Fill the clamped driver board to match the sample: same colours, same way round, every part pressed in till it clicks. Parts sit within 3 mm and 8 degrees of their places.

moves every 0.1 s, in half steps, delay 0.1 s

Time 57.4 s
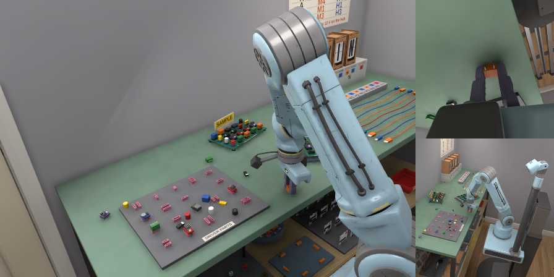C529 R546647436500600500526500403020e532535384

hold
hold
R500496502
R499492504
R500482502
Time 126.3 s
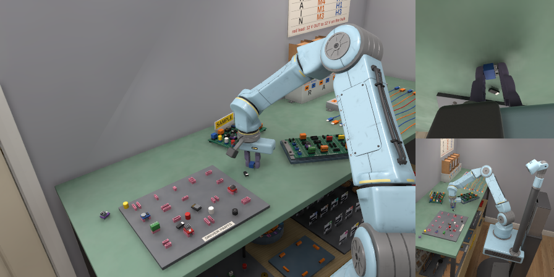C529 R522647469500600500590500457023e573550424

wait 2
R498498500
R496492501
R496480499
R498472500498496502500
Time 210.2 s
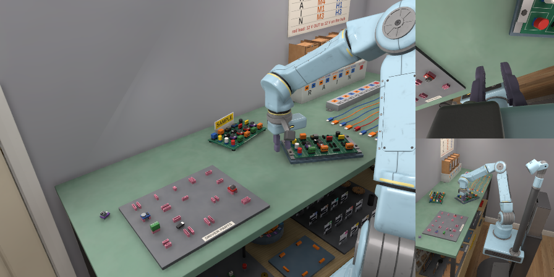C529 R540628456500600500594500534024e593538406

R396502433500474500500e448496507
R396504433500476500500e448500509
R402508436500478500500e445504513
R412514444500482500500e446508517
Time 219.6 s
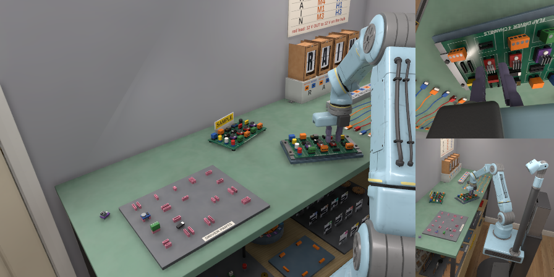C529 R593637483498600499400498494021e590543414

R439448463498474500500
R423466454500456500500e478466453
R415482451500444500500e481472458
R417492451500436498500e480478464
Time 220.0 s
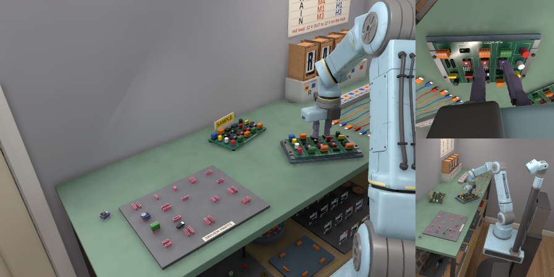C529 R582628475499600499403498475027e585536405

R421496454500434500500
R423498454500434500500
R423500454498434500500
R419502453498434500500
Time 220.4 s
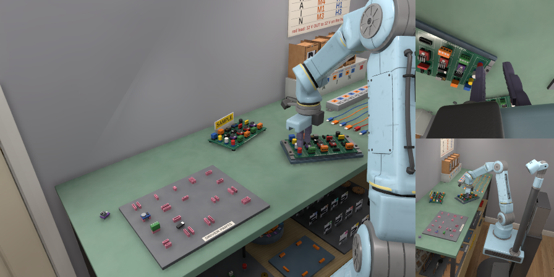C529 R564627465500600499427499432027e581532398

R421500454500434500500
R421500452500434500500
R423500454500434500500e488494490
R423500454500434502500
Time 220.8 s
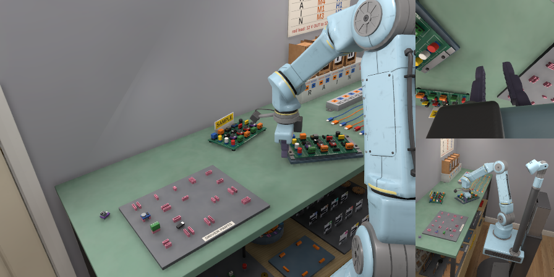C529 R545627453501600499476500403027e576530393

R423500454498434500500
R419500453498434500500
R423502454500436500500
R423502454500434500500e484504507
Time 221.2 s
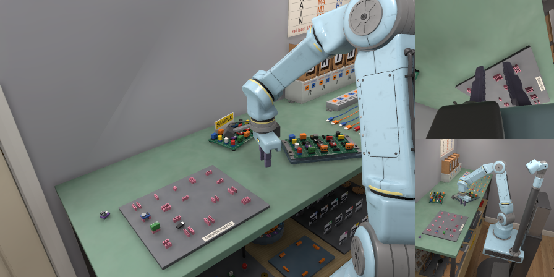C529 R528627442501600499526499403027e572529392

R419500453500432500500
R422500456498434502500
R421498452500434502500
R423500454500436500500
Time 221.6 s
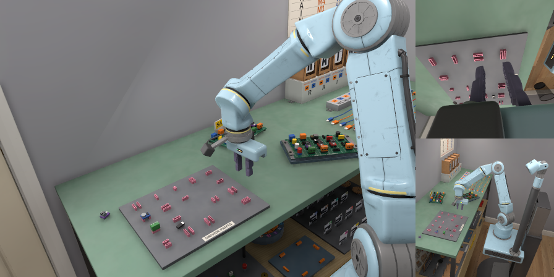C529 R511627432501600500570499428027e568530394

R421500454500434500500e471516527
R422502456500434500500
R423500454500434500500
R421500452500434500500
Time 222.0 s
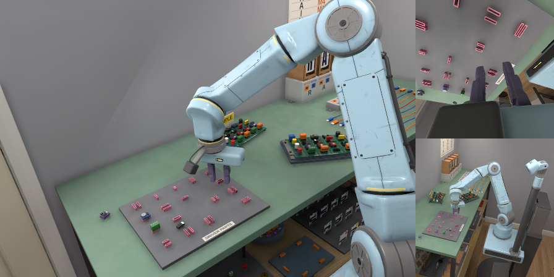C529 R494627421501600500596499472027e561533399

R421500454500434500500
R421502454500434500500e452530530
R421502452498436500500
R419504451498438500500
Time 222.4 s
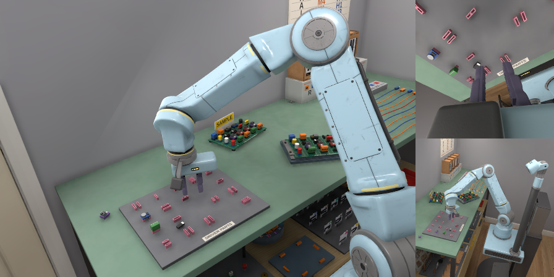C529 R478627412500600500599499516027e551538404

R417508451500448502500
R419514451500462502500
R436518462500476500500e440532506
R458520474500486500500e459526505
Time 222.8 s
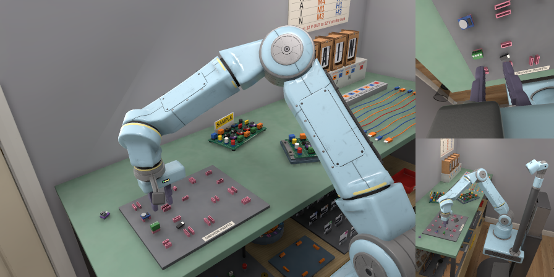C529 R459629400500600500583500555027e536546407

R484516489e481514503
R494508497e494504501
hold
hold
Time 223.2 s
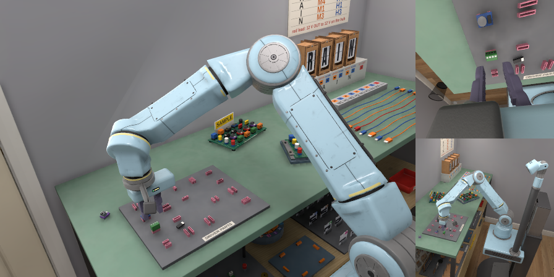C529 R455632398500600500581500558027e530549408

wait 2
R500514500
R502530500498500500500
R500534500
R500530500
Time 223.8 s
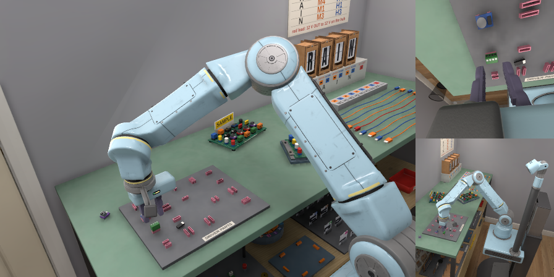C529 R455635398500600499581500558027e529551409

R500524498
R502518500
R502510502
R502506502
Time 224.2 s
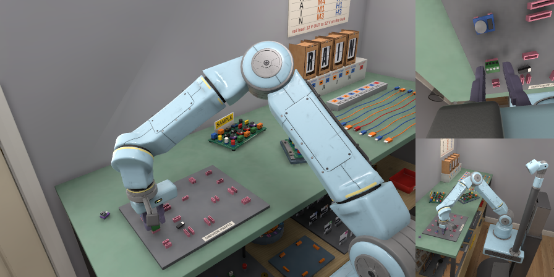C529 R455640398500600499582501558027e527553410

hold
R502502500
R502500500500500500473
R500500500
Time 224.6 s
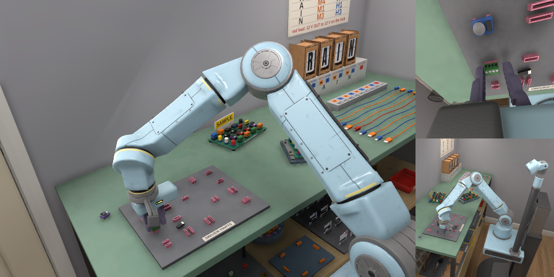C529 R455641398500600499582501558027e527553410

hold
hold
hold
hold
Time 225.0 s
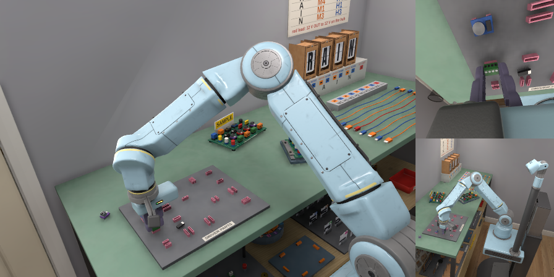C529 R456641398500600499581501558020e527553410

hold
hold
R500486500e508498503
R506470503500502500500
R528454515500510500500
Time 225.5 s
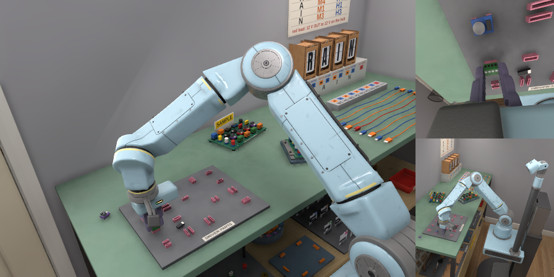C529 R455640398500600499581501558019e528553411

R552448527500520500500
R574460539500536500500
R582478545500550500500e577460489
R583488545500560500500
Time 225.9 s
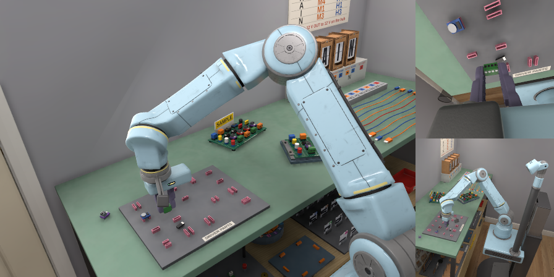C529 R464631402500600499588501548019e540544408

R580494542500564500500
R578498542500566500500
R580500542500566500500
R580500544500566500500e549476476
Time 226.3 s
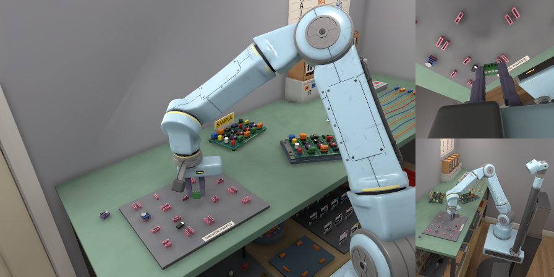C529 R483629413499600499600501498019e554537403

R576498542500566500500e545480475
R578500542500566500500e539482472
R580500542500566500500
R580500544500566500500
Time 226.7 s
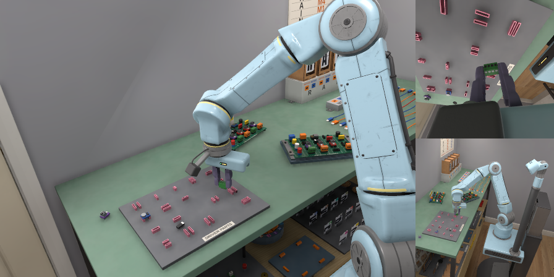C529 R500629423499600500586501449019e564532397

R578500542500566500500
R576498540500564498500
R578500542500566498500
R578500542500566500500
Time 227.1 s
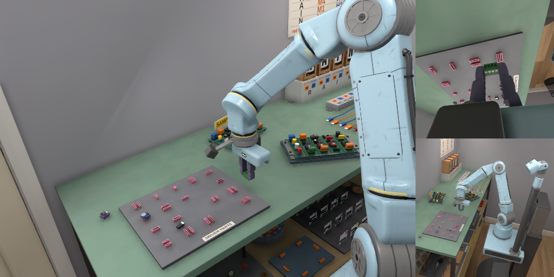C529 R518629432499600500551500414019e569529391

R580500542500566500500e525496494
R578498542500566500500
R580500544500566500500
R576500542500566500500
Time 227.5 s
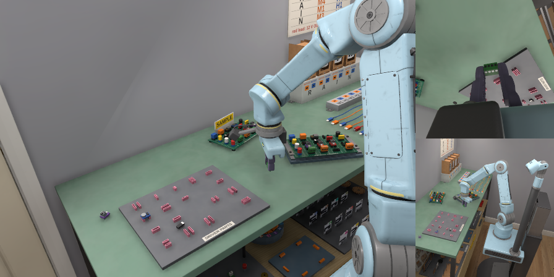C529 R535629442499600500502500400019e574528390

R576500540500566500500
R578500540502564498500
R578500542502566498500
R578500542500566500500e523510518
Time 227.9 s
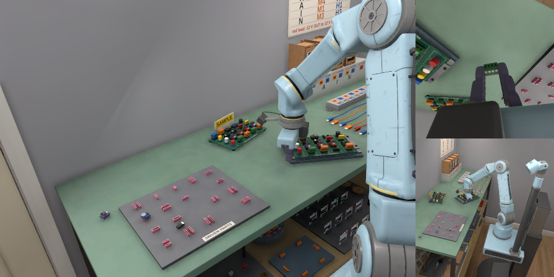C529 R552629451500600500453500412019e577528391

R578500542500566500500
R578500542500564500500
R576500542500564500500
R580504542502562500500
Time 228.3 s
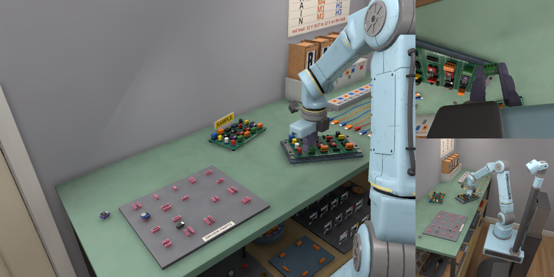C529 R567629460500600500420500441019e582531395

R583506545502558500500
R583512545500546500500e532524536
R576520542500532498500e536526539
R550524527500516498500e523520528
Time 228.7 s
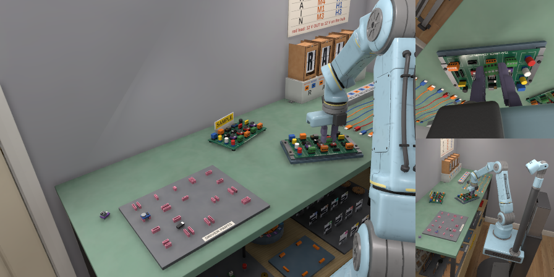C529 R587631471500600500401500486019e587535402

R522522512e511514518
R508514503500500500500e503508509
hold
R498500500
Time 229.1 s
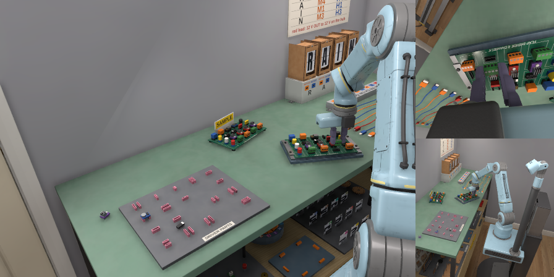C529 R594635475500600500400500494019e590538407

hold
R500502500
R500508500498502502500
R498516500
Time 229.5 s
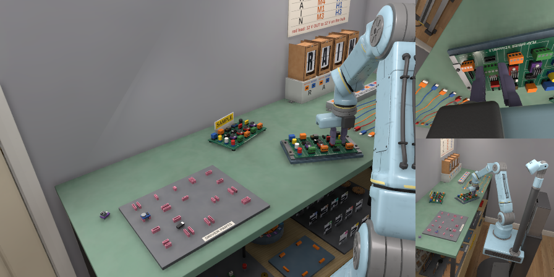C529 R594635475500600500400500493019e590538407

R500516502
R500514500
R500512500
R500514500
